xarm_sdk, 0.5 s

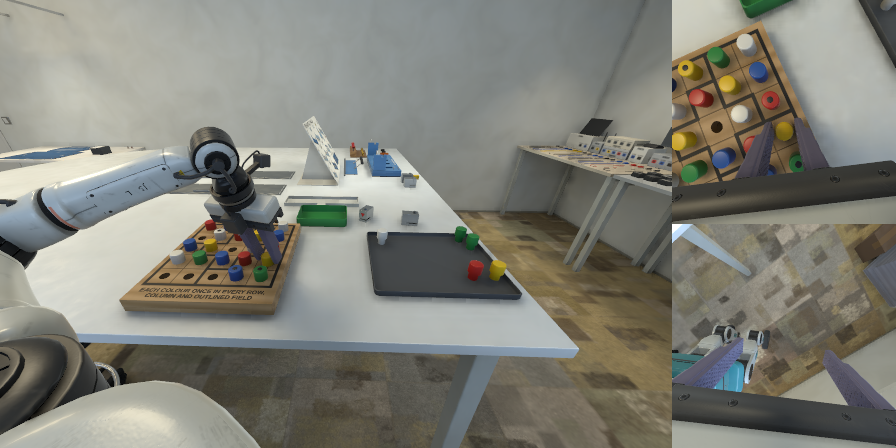R 328 -339 275, 0 0 -100, 0 -100 0, 128. L 356 499 54, 31 15 -94, 45 -89 0, 34. Base. Head 45 28. Camera 135 64 375, 63 62 -46, 70 -71 0
right.set_servo_cartesian([327.5, -338.7, 274.7, -180.0, 0.0, 0.0])
right.set_gripper_position(850)
left.set_servo_cartesian([356.2, 498.5, 53.6, 179.8, -20.0, 26.6])
left.set_gripper_position(226)
base.move(0.0, 0.0, 0.0)
head.move(44.6, 27.7)

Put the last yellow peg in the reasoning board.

left.set_servo_cartesian([356.1, 498.5, 69.5, 179.8, -20.0, 26.6])
left.set_gripper_position(251)
